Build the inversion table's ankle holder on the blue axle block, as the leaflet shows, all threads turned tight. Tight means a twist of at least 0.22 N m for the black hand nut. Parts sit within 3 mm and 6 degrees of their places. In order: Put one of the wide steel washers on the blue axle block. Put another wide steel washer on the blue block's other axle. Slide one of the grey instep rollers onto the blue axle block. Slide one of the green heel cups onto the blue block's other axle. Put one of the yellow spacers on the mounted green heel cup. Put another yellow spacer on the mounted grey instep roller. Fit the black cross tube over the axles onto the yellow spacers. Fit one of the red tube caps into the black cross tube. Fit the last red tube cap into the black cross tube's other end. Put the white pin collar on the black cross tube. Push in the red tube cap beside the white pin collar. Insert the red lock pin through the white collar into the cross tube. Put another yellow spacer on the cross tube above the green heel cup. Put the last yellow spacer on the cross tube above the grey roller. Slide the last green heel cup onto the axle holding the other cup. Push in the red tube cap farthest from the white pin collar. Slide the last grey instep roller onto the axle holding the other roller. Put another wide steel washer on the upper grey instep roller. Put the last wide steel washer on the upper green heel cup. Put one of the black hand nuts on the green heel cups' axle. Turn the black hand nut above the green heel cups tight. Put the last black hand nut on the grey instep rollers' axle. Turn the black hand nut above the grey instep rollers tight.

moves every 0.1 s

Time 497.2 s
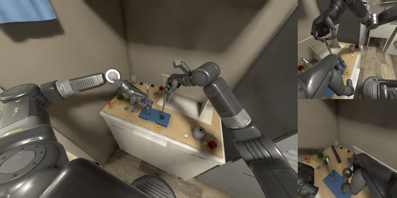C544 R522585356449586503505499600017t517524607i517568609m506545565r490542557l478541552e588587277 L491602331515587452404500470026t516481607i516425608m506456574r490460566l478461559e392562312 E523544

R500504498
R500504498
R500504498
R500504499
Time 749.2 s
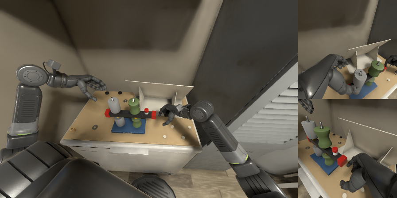C544 R518617330452587486471500596031t516515624i515579625m506543574r490540566l478539559e591610257 L438580344557581490479503402070t515496624i521411625m504411625r488410622l473411609e385599275 E523544

R499499500
R497499500
R496499500
R496499500
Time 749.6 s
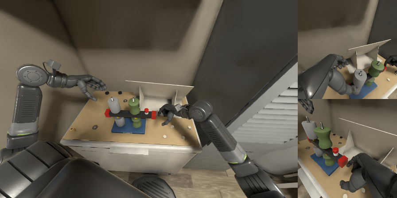C544 R517617330452587486471500596031t516515624i515579625m506543574r490540566l478539559e590610258 L438580344557581490479503402070t515496624i521411625m504411625r488410622l473411609e385599275 E523544

R497499500
R498500500
R499500500
R499499499
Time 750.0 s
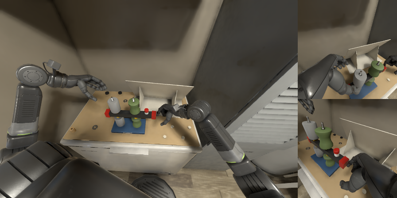C544 R515617331452587486471500596031t516515624i515579625m506543574r490540566l478539559e590610258 L438580344557581490479503402070t515496624i521411625m504411625r488410622l473411609e385599275 E523544

R498499499
hold
R499499500
R498499500
